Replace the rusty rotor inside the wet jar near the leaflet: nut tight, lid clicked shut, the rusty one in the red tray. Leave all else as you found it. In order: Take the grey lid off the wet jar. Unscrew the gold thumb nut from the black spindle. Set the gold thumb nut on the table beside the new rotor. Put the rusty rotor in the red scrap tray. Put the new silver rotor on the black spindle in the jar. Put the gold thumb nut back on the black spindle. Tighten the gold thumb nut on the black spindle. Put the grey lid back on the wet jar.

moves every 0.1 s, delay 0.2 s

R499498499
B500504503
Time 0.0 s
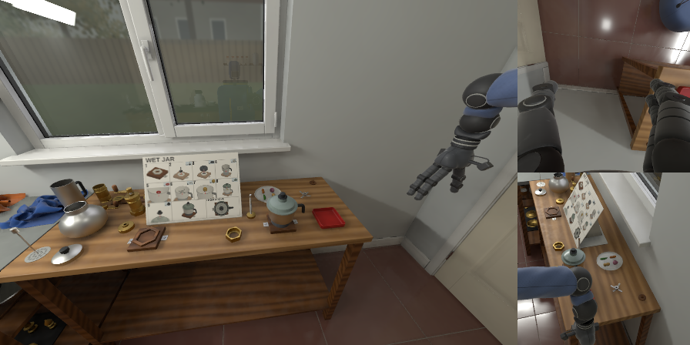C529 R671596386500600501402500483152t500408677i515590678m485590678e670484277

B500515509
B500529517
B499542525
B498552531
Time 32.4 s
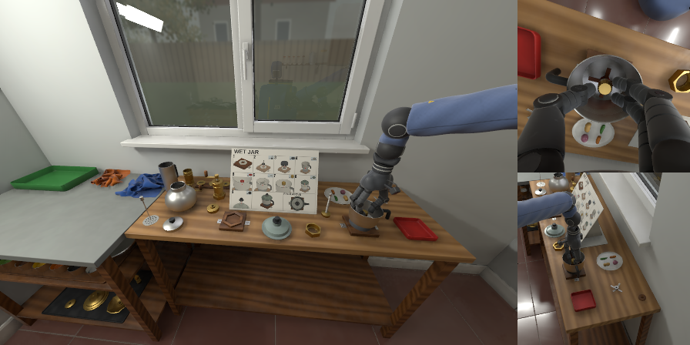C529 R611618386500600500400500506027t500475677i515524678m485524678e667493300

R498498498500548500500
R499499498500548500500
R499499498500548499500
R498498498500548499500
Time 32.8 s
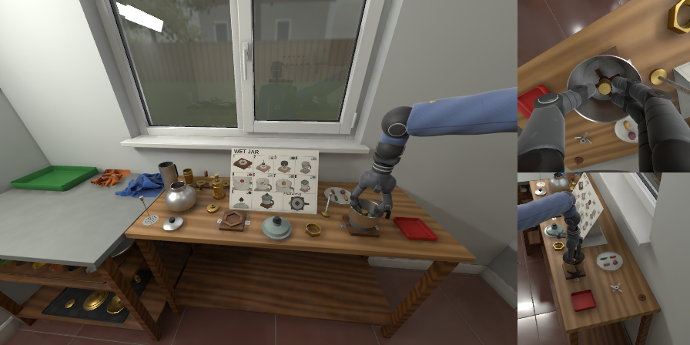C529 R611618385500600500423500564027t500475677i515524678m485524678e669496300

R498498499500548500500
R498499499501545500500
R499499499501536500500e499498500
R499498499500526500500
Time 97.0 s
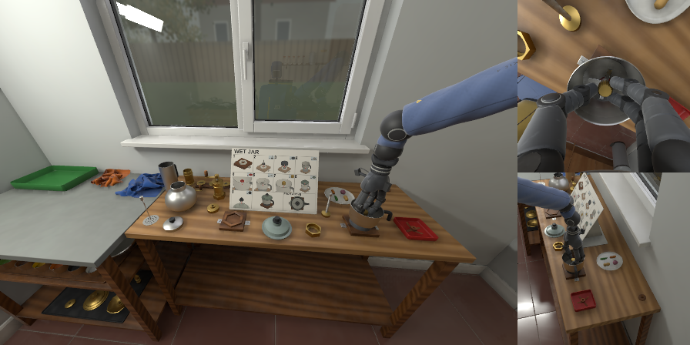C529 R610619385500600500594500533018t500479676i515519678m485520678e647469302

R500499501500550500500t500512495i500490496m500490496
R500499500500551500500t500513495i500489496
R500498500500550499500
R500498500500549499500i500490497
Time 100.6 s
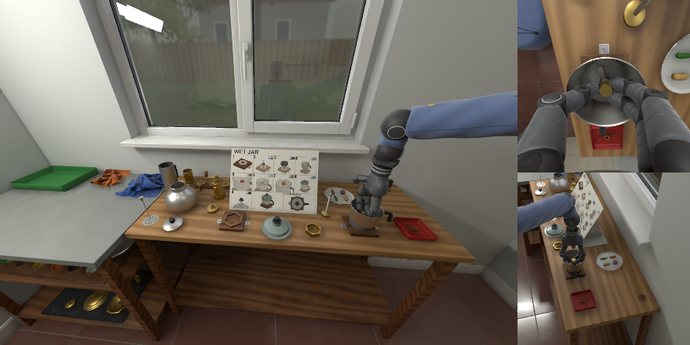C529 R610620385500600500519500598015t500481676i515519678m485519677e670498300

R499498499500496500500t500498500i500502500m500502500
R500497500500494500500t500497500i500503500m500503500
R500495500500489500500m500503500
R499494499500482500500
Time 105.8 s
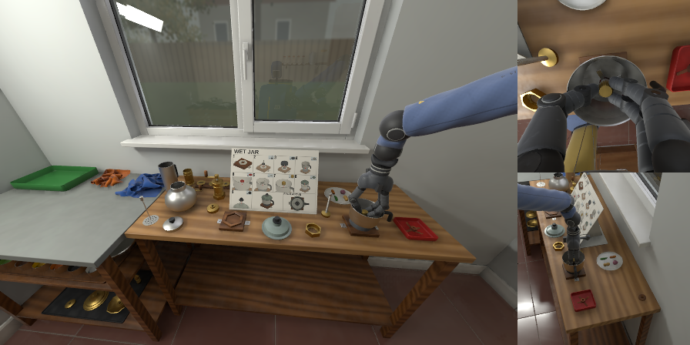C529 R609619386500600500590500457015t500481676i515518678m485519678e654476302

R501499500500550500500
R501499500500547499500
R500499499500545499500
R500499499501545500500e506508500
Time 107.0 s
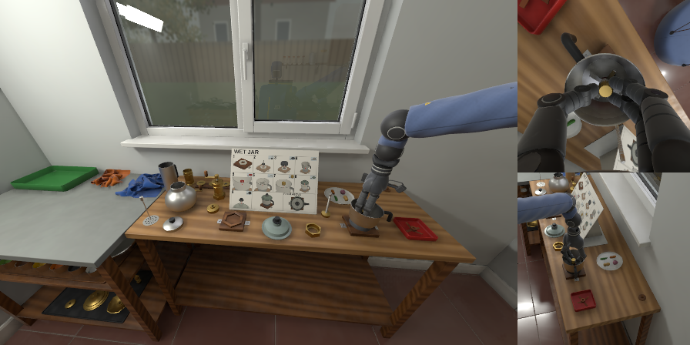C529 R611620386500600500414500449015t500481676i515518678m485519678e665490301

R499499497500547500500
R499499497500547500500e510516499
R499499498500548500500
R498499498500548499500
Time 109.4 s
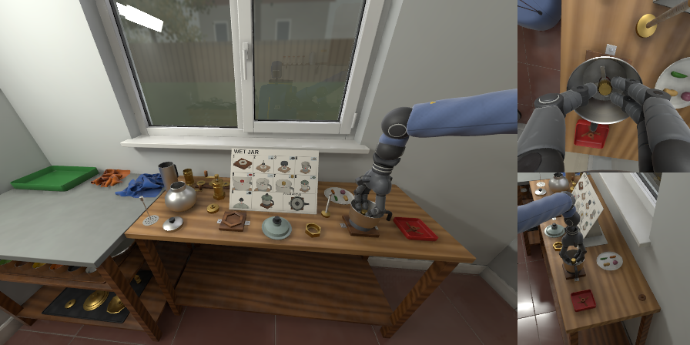C529 R610618385500600500486500599024t500476676i515522678m485523678e669496300

R500498499500452500500t500499500
R500498499500452500500
R500498500500453500500
R499499500500452500500
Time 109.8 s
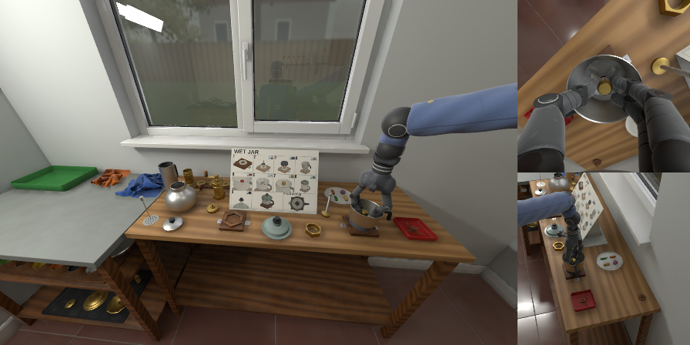C529 R611618385500600500419500558026t500475676i515524678m485524678e665490300

R499498500500452500500
R499498500500452500500
R499498500500452500500
R499499499500452500500
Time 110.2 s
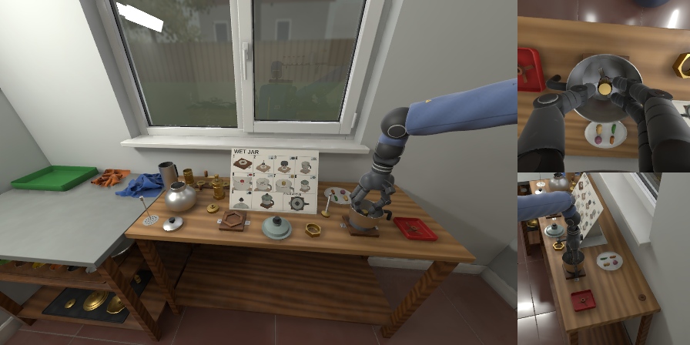C529 R611618386500600500401500490026t500475676i515524678m485524678e661484300

R499498500500452501500m500501500
R498498500500453501500
R499499499500452500500
R498498499500452500500
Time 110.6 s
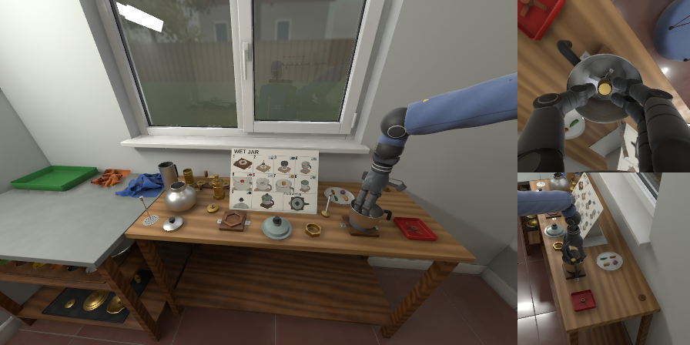C529 R611618386500600500432500426026t500475676i515524678m485524678e657479301

R498498499500453500500
R498498499501452500500
R499498499500451501500
R499498499500451501500
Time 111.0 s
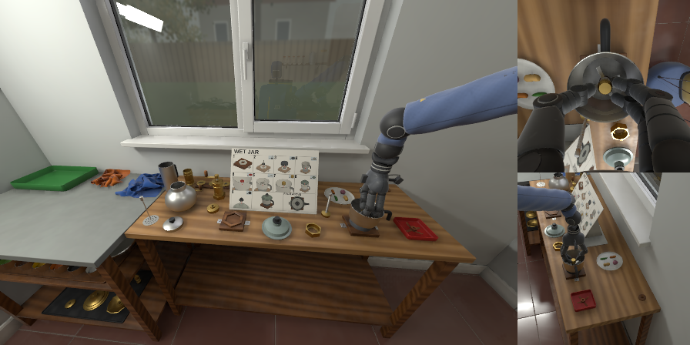C529 R610618386500600500498500400027t500475676i515524678m485524678e652474301

R498498499500451500500
R498498498500450500500
R499498498500450500500
R499498498500450501500
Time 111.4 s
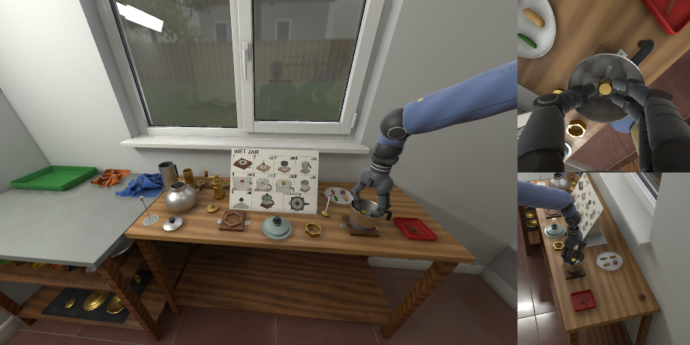C529 R610618386500600500566499425027t500475676i515524678m485524678e646468302

R499498498500449501500
R499499498500450500500
R499498498501450500500
R499498498500456501500e504504500
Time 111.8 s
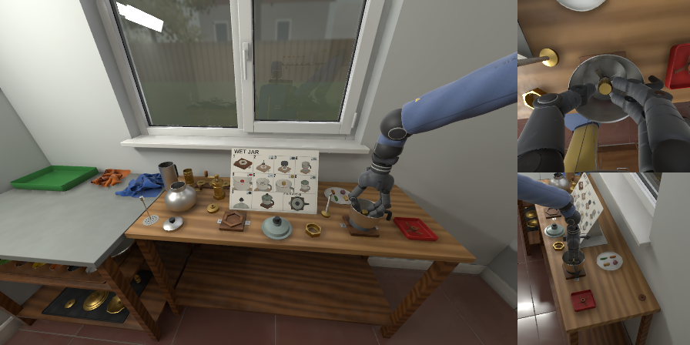C529 R610618386500600500600500492027t500475676i515524678m485524678e640462303

R500498498500462500500e523519498
R501499498500476500500e523520499
hold
hold
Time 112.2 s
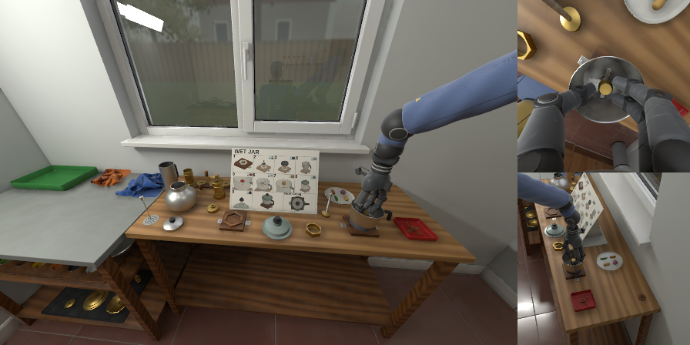C529 R610618385500600500586500551027t500475676i515524678m485524678e645466301

hold
R499499499500500500500
R500500499t500504500i500495500m500495500
R500502499500501500500
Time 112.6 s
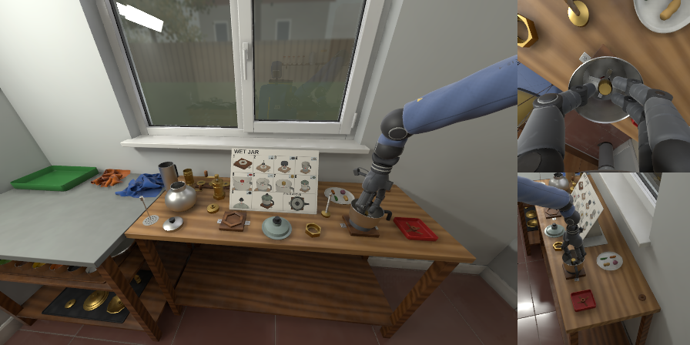C529 R610618385500600500584500554027t500475676i515524678m485524678e645466301

R499503499500503500500t500504500
R498502499500505500500t500504500i500495500m500495500
R498501499500508500500t500499500i500499500m500495500
R498500499500512500500t500503499i500497499m500497499
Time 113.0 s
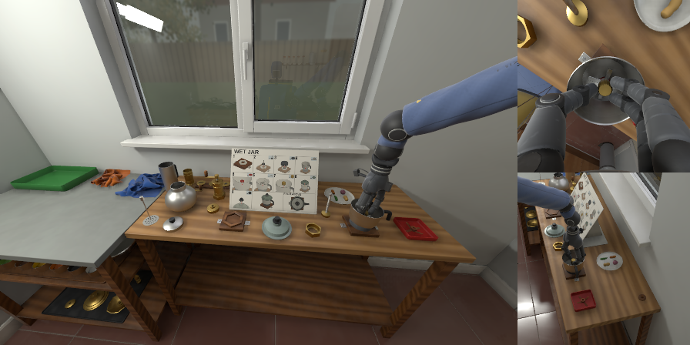C529 R610619385500600500585500552019t500478676i515520678m485520678e646467302

R499499499501520500500t500509496i500494497m500493497
R499499500501534499500t500513495i500492497m500492496
R499499500500546500500m500491496
R499499500500549500500t500512495i500491497m500490496
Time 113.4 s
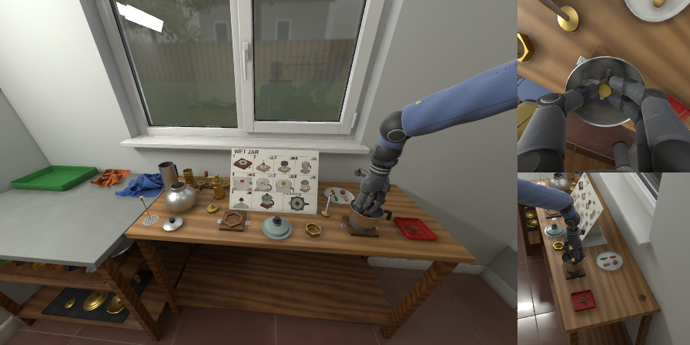C529 R610620385500600500594500535017t500479676i515518678m485519678e647469302

R499499500500550500500
R499498500500551499500
R500498500500551499500
R500499500500549500500
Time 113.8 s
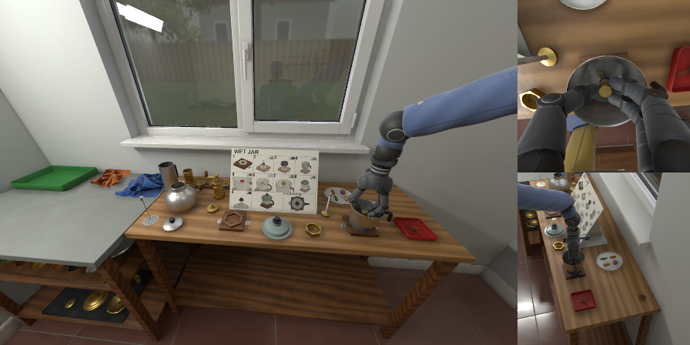C529 R610620386500600500590500456015t500481675i515518677m485519678e654476302

R500498500501549500500
R500498500500550499500
R500499499500550500500
R500499499500549500500
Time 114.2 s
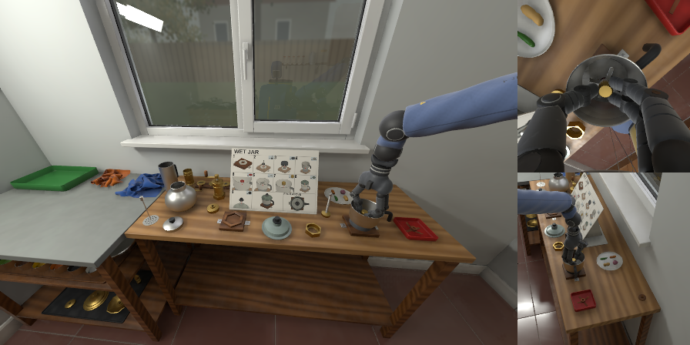C529 R610620386500600500536500407015t500481675i515518677m485519678e658481302

R501498498500548499500
R500498499500548499500
R500499498500548500500
R500498498501547500500
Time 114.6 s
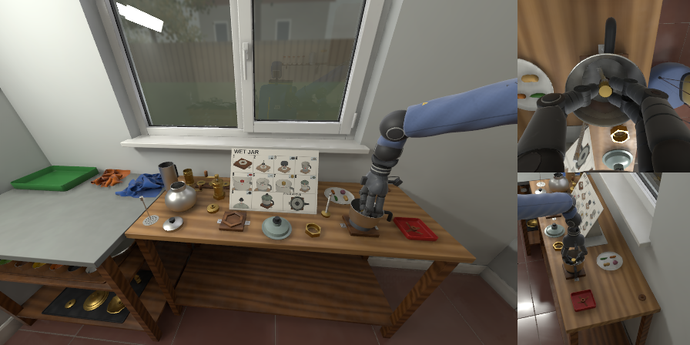C529 R611620386500600500463500407015t500481675i515518677m485519677e662487301

R500498498500548499500
R500499498500547499500
R499498498500548500500e510516500
R499498497500548500500
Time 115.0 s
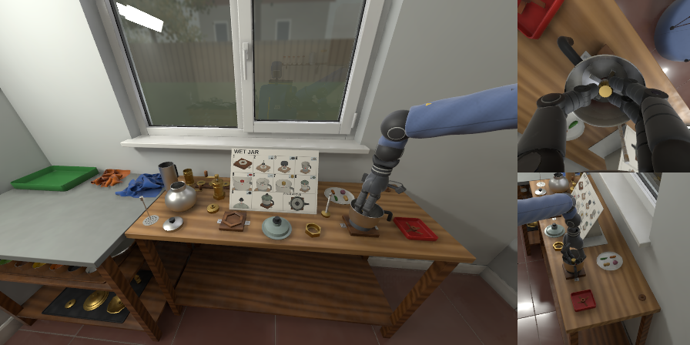C529 R611620386500600500411500454015t500481675i515518677m485519677e665491301

R500499497500548500500
R499498497500548499500
R498498497500548499500
R498499498500548499500
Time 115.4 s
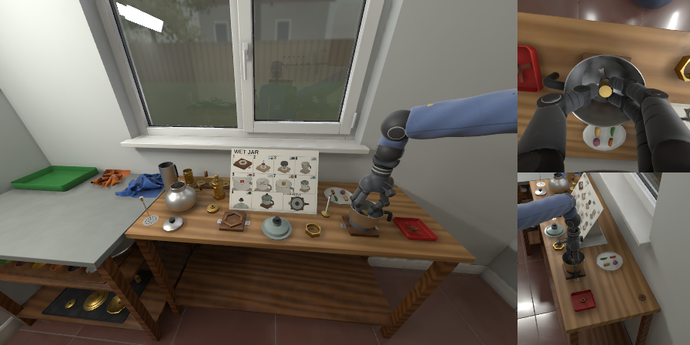C529 R611620385500600500403500524015t500481675i515518677m485519677e669496300

R498498498500548500500
R498498498501548500500e507514500
R498499498500548500500
R498498498500547500500
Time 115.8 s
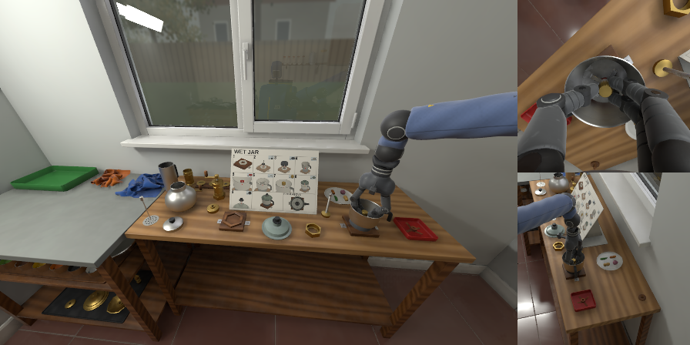C529 R611620385500600500443500582015t500481675i515518677m485519677e671500300

R498498499500544499500
R498499499500533499500e497497502
R498498499500520500500e494490501
R499498498500510500500
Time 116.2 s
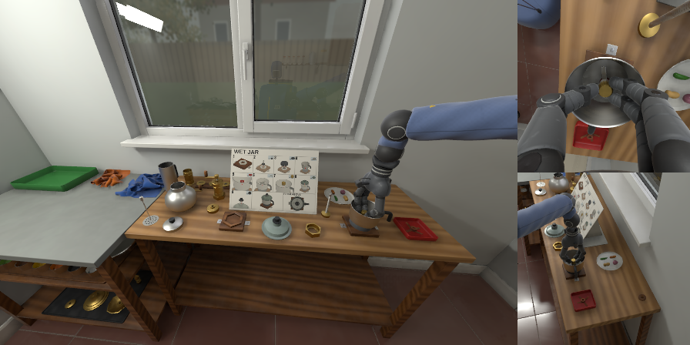C529 R610620385500600500507500600015t500481675i515518677m485519677e671501301

hold
hold
hold
R499498499500499500500t500507498i500494498m500493498
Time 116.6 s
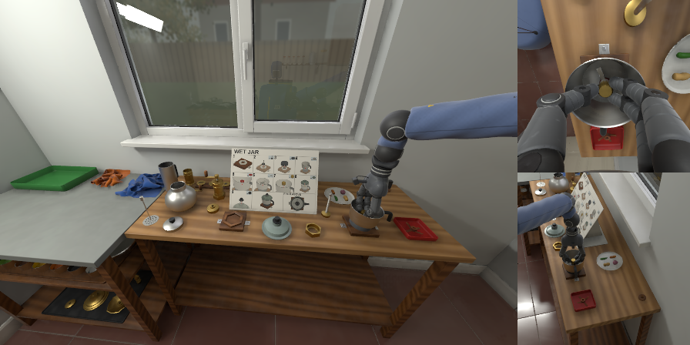C529 R610620385500600500520500598015t500481675i515518677m485519677e670499300

R499498499500497500500t500502500i500498500m500498500
R499497499500495500500t500499500i500501500m500501500
R500497500500493500500t500498500i500503500m500502500
R500495500500489500500t500497499m500503499
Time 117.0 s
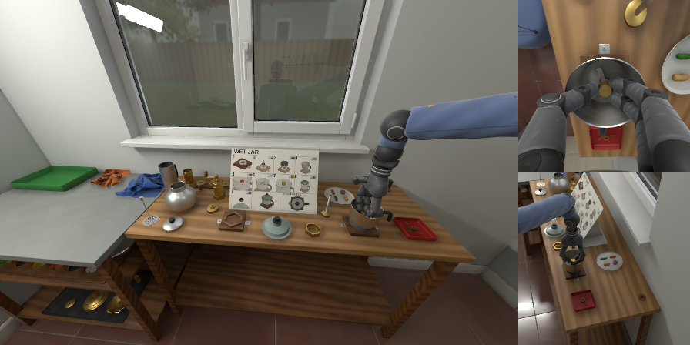C529 R610620385500600500517500599017t500480676i515518678m485520678e670499300

R499493499500482500500i500502500e496492499
R499493499500469500500e492485499
R500495499500458500500t500499500i500503500m500501500e492486500
R500497499500453500500t500499501m500501501
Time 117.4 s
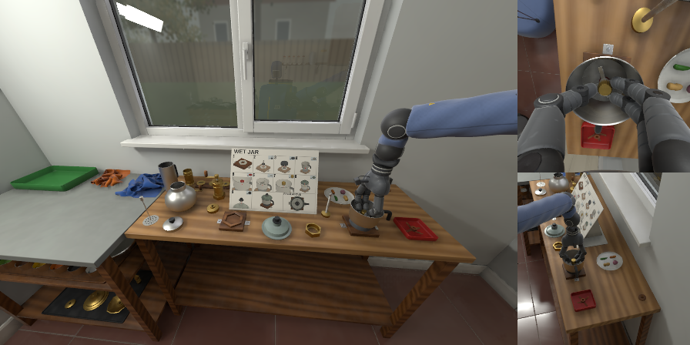C529 R610618385500600500494500600022t500477675i515521678m485522677e668494300

R501498499500452500500t500498501m500501501
R500499500500452500500m500501501
R500499500500453500500
R500498500500452500500
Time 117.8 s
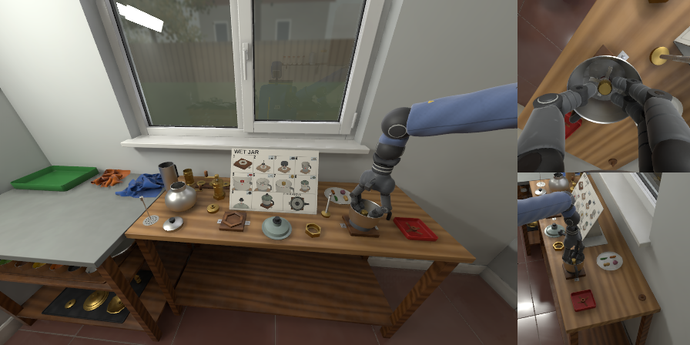C529 R611618385500600500437500578026t500475676i515523678m485524678e666490300

R500497500500452500500
R499498500500451500500
R499498500500452500500
R499499500500453500500
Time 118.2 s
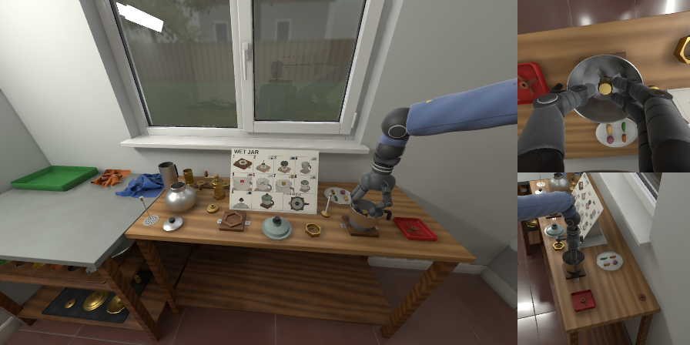C529 R611618386500600500400500508027t500475676i515524678m485524678e661484300

R499498500500452500500
R498498499500452500500
R498498499500453500500
R499498499500452500500
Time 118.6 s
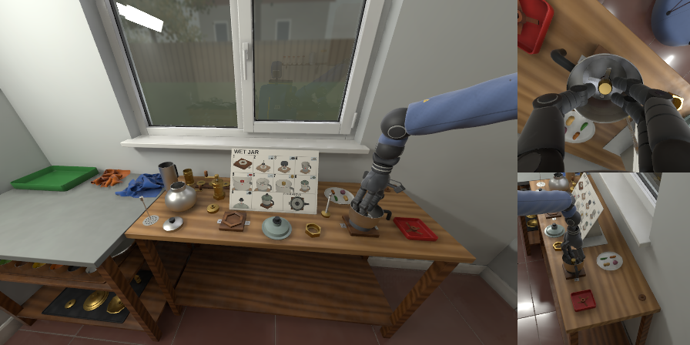C529 R611618386500600500420500440027t500475676i515524678m485524678e657479300

R498498499500452501500
R498498499500452501500
R499499499500453500500
R499498499500451500500
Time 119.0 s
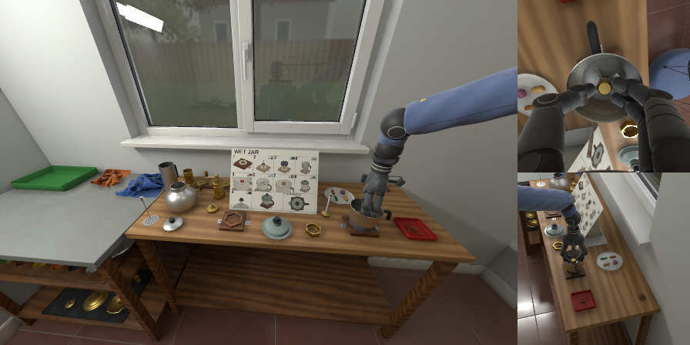C529 R610618386500600500480500402027t500475676i515524678m485524678e653474301

R498498499500450500500
R498498499500450501500
R499498498500450500500
R499498498501451500500e485488503
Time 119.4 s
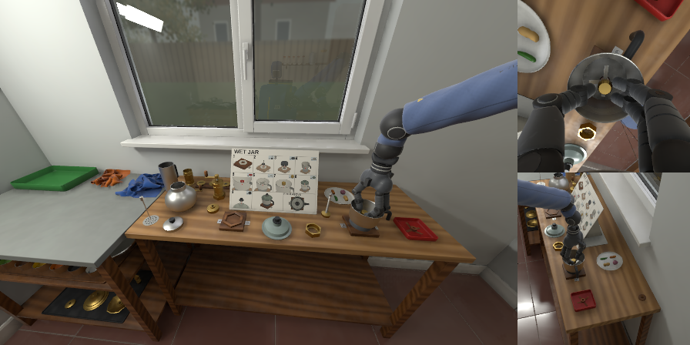C529 R610618386500600500543500410027t500475676i515524678m485524678e648469302

R498498498500450501500
R498498498500450501500
R500499498500450500500
R500498498500451500500
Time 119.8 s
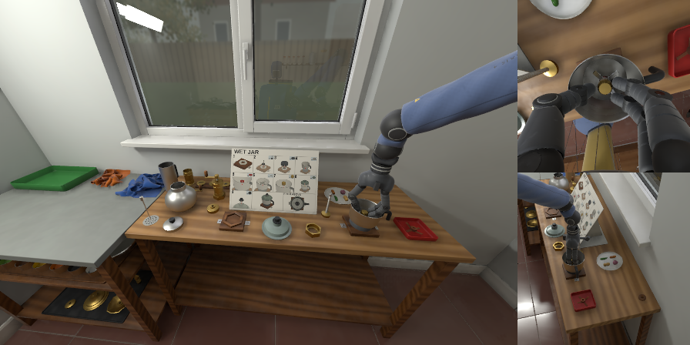C529 R610618386500600500596500473027t500475676i515524678m485524678e640462303

R499498498500459500500e500501501
R499498498500470500500e517514498
R500499498500483501500
Re509508501
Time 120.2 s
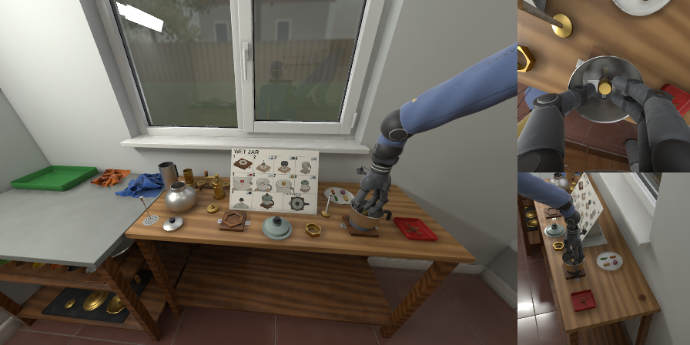C529 R610618385501600500592499538027t500475676i515524678m485524678e639461302

R498498499500499500500
hold
Rt500501501i500498501m500497500
R500501499t500504501i500496501m500495500e506508503
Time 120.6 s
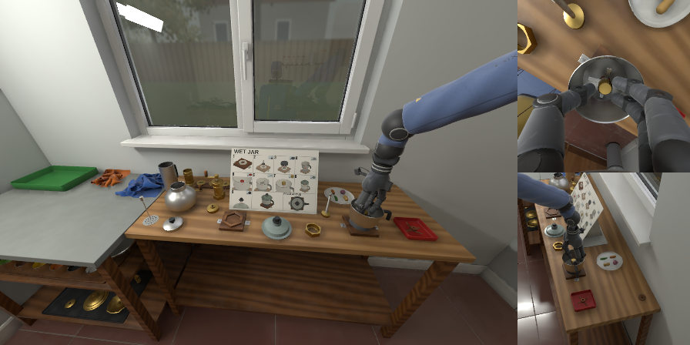C529 R610618385500600500588500548027t500475676i515524678m485524678e640463302

R500504499500502500500i500495500m500495500e512513504
R499504499500504500500t500506500i500494500m500494500e514516504
R498502499500506499500t500506500i500494500m500494500e514515503
R498500499500510499500t500505498i500496499m500496499
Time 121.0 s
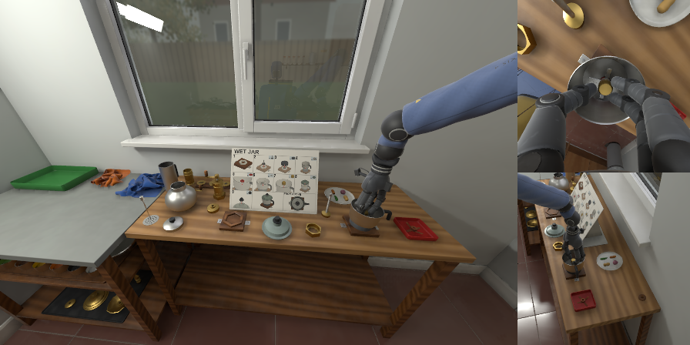C529 R610619385500600500589500546019t500478677i515520678m485520678e644466302

R498499499500515500500t500520490i500485493m500485493
R499500500500527500500t500533481i500474487m500473487
R499499500501541500500t500538477i500469484m500468484
R499499500501548500500
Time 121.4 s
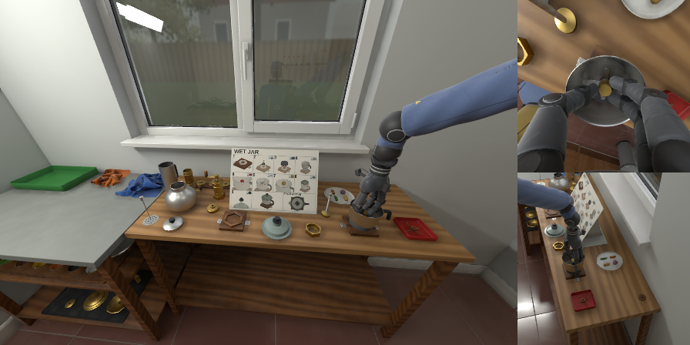C529 R609620385500600500595500533015t500481677i515518678m485518679e647469302

R499499500500549500500t500536479
R499498501500550500500
R500499501500550500500
R500499500500550500500
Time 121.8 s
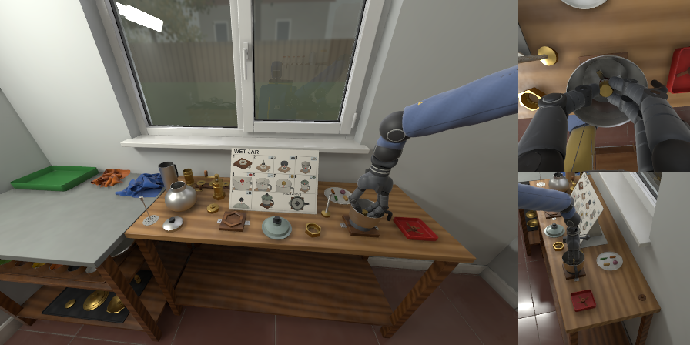C529 R609620386500600500591500458013t500483675i515518678m485518678e653475302

R501498500500549500500
R500499500500549499500
R500499499501549499500
R500498499501550499500
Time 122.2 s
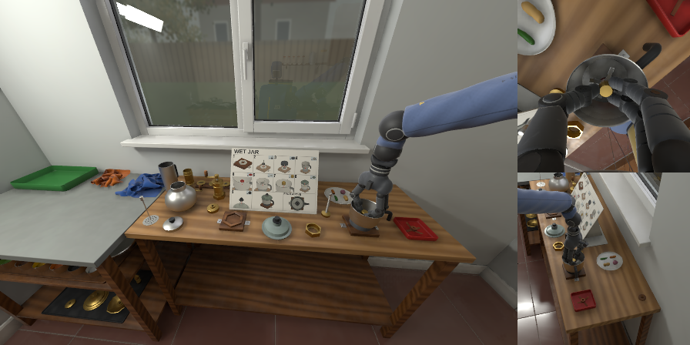C529 R610620386500600500538500408013t500483675i515518678m485518678e658481302

R501498498500549500500
R501499499500550500500
R501499498500549500500
R500498498500548499500
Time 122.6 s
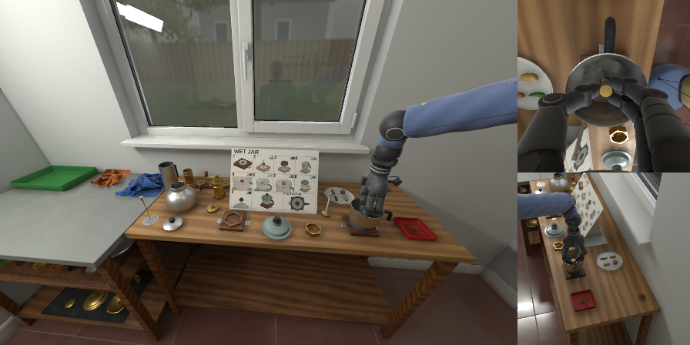C529 R611620386500600500465500406013t500483675i515518678m485518678e662486301

R500499498500547499500
R499499498501547499500
R500498497501545499500
R500499497500537500500e503505500
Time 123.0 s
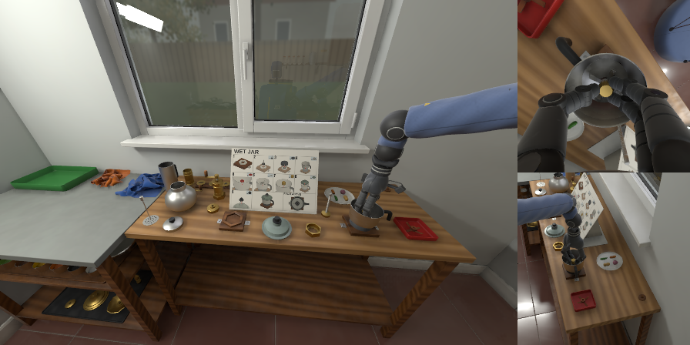C529 R611620386500600500412500453013t500483675i515518678m485518678e666491301

R499499498500527500500
R499498498500521499500
R499498498500518499500
R499499498500516500500
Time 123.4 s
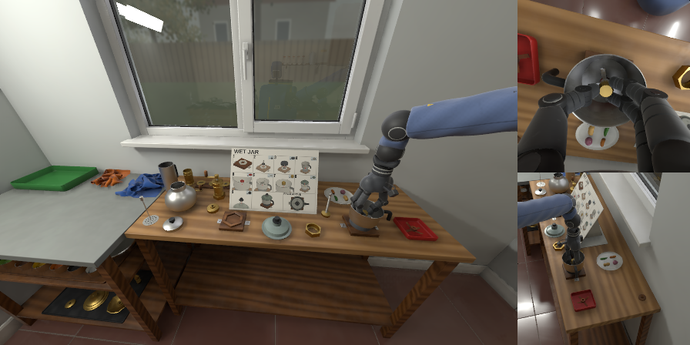C529 R611620386500600500400500498013t500482675i515518678m485518678e667492300

R499498498500515500500
R499498498500516499500
R499499498500516499500
R499498499500516500500
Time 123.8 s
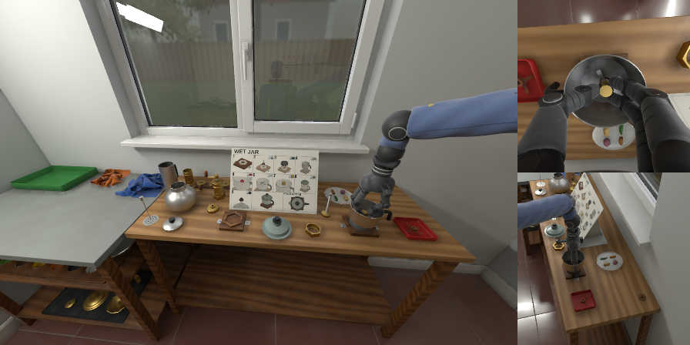C529 R611620385500600501404500527013t500483675i515518678m485518678e667494300

R499498499499516500500
R499498498499516500500
R499498498500516499500
R499498498500517499500
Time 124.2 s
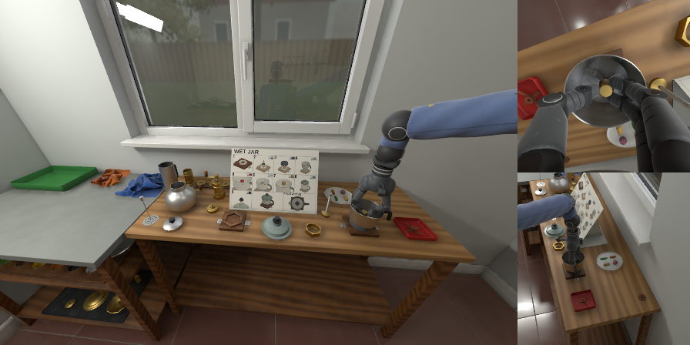C529 R611620385500600500413500549012t500483675i515518678m485517678e668495300

R499498498500516500500
R499498499500512500500
R499498499500509500500
R499498499500507499500
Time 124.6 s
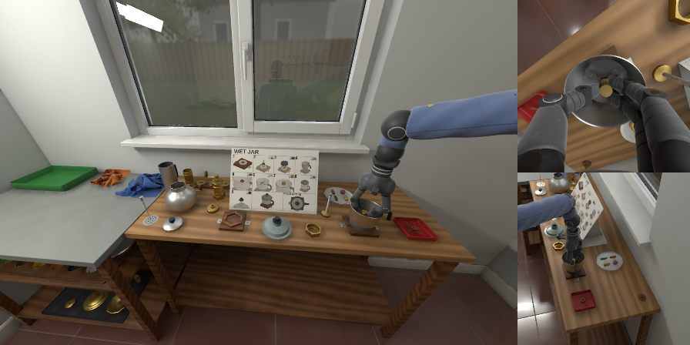C529 R611620385500600500426500567012t500483675i515518678m485517678e669496300

R499498499500506499500
R499498499500499500500t500535480i500469484m500469484
hold
hold
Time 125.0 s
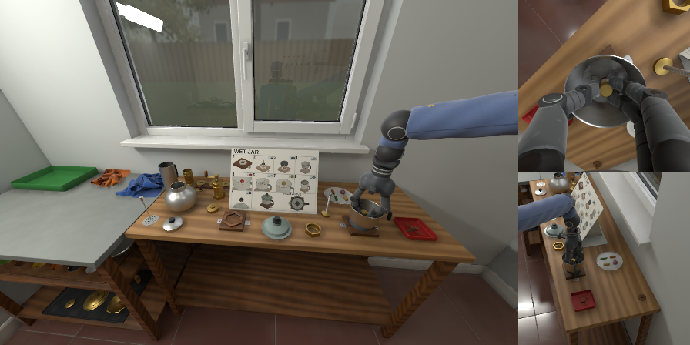C529 R611620385500600500431500573012t500482675i515518678m485517678e669496300

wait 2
Rt500525487i500477490m500478490
Rt500508497i500493498m500493498
Rt500499500i500501500m500501500
R499497499t500498500i500502500m500502500
R499496499t500497500i500503500m500503500
R499494499i500502500m500503500
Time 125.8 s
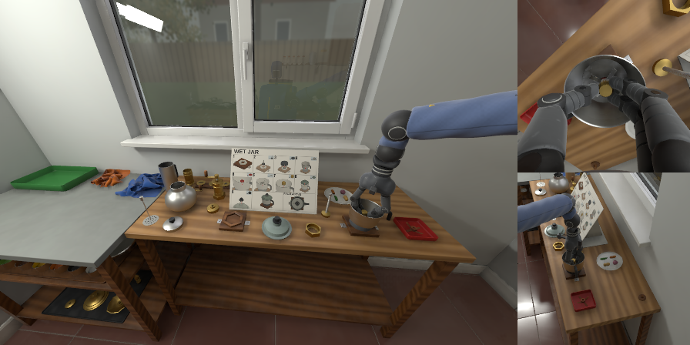C529 R611620385500600500430500571016t500480676i515520678m485518678e669496300

R499489499
R499482498
R499473498i500501500m500502500
R497467499t500499500e490478493
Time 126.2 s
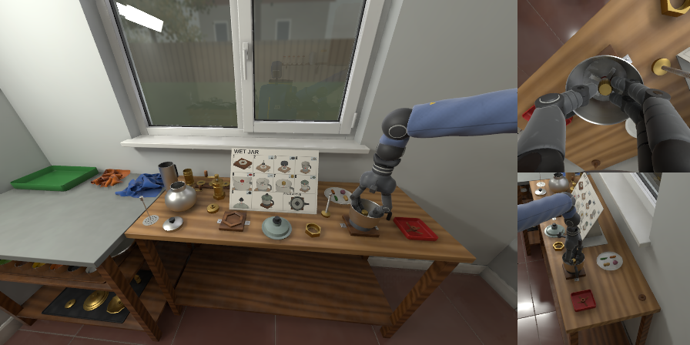C529 R611618385500600500430500571021t500478676i515522678m485521678e669495299

R485465499t500498501i500501500e480466497
R471469499i500501500e477469504
R459484498e478481515
R452498498t500499500e479490523
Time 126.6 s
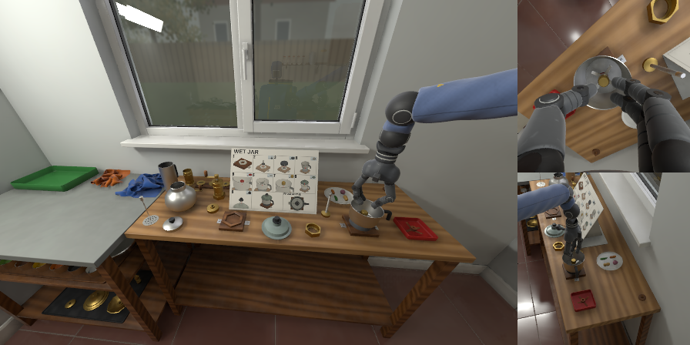C529 R606604385500600501430500571024t500477676i515523678m485523678e661482297

R449504498e482500528
R449506498e483503529
R449506498e479499528
R448505497e475496528
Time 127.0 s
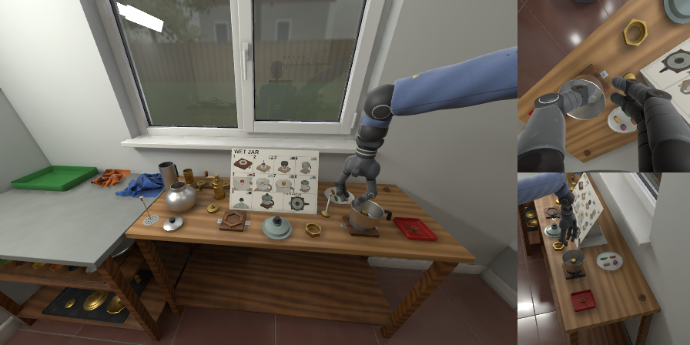C529 R586603384501600500430501571025t500475677i515523678m485523678e652478308

R448505497e473496528
R448506498e471496528
R449506498e476507530
R448506498e483521535
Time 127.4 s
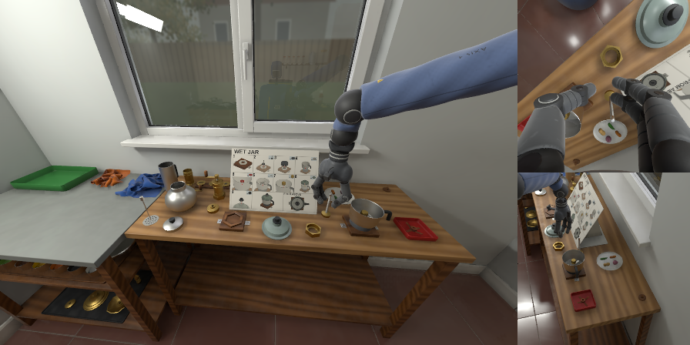C529 R564606384501600500430501571025t500475677i515523678m485523678e638474320

R450506498500500501500e480518534
R450506498e476516533
R450506498e476518533
R453508498e473513529
